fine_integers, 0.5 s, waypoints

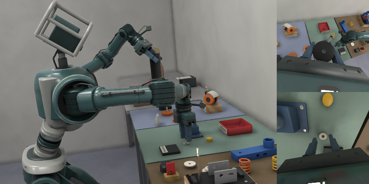R 487 -164 33, 0 1 -100, 10 -100 -1, 40. L 483 85 357, 56 -44 -70, -62 -79 0, 52. Base. Camera -45 -1345 539, 27 94 -21, 95 -30 -11
48703,-16445,3333,-31290,-1519,-58,4001,48301,8478,35740,25394,-8743,10552,5224,0,0,0

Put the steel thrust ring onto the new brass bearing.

48703,-16445,1333,-31360,-1516,-11,4001,48304,8484,36006,25451,-8820,10490,4226,-24,20,-1
